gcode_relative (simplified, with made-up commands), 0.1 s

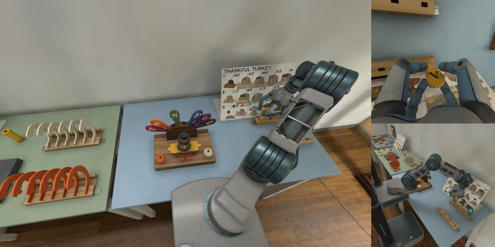R 495 -358 101, 0 30 -95, 70 68 22, 42, tips 0 -31 157, 30 0 157, 0 31 158, -31 0 157. Base. Head -7 54. Camera 12 153 742, 58 -8 -81, -13 -99 0

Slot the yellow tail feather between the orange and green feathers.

G91 G1 X0.0 Y0.0 Z0.0 A0.0 B0.0 C0.0 S42.4
